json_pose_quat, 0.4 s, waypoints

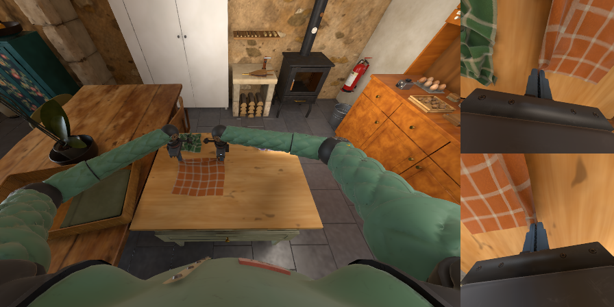R 728 53 853, 1 0 -100, 100 -1 1, 2. L 730 306 853, 0 0 -100, -100 0 0, 2. Base. Head 0 50. Camera 143 4 1609, 64 0 -77, 0 -100 0
{"right": {"position": [0.728, 0.053, 0.853], "rotation": [0.001, 0.709, 0.705, 0.004], "gripper": 0.002}, "left": {"position": [0.730, 0.306, 0.853], "rotation": [0.003, -0.706, 0.708, -0.001], "gripper": 0.002}, "base": [0.000, 0.000, 0.000], "head": [-0.002, 0.872]}

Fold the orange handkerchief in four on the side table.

{"right": {"position": [0.700, 0.054, 0.865], "rotation": [0.000, 0.709, 0.705, 0.000], "gripper": 0.000}, "left": {"position": [0.705, 0.307, 0.866], "rotation": [0.003, -0.704, 0.710, 0.004]}, "base": [-0.001, 0.000, 0.000]}
